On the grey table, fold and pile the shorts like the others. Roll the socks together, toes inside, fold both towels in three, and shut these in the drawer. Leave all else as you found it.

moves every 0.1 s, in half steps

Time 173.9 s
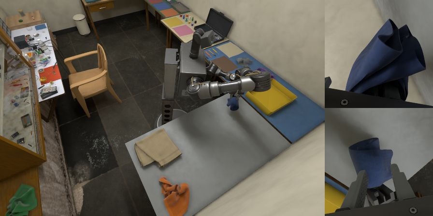C556 R654769454512599497402512518038e641665405 L662786448482514403558581501005e629778556

hold
hold
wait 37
R506500497501500501540 L500500500502500507500
R514502494502500504540 L500500500503498514500
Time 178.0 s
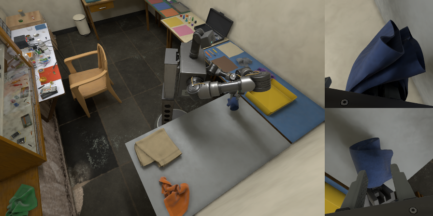C556 R655769454511599498402512518038e641665405 L662786448481514403556583501005e629778556

R522506491502500507540 L500498500504496523500
R525508488502500507540e501508493 L500500500505496527500
R524510489502500507540 L500500500507496531500
R518512492502500510538 L500500500507496531500
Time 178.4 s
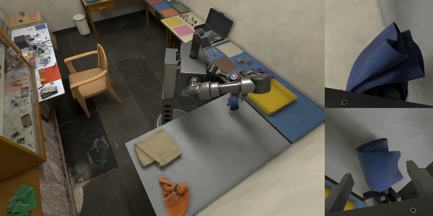C556 R660771452506600499402506518094e641667403 L663786448482514403539592506005e628779555

R510514495 L499500499505496527500
R504516498 L499500499505498521500
R501520501501502501500 L497500500503498517500
R501522501 L500498500502498516500
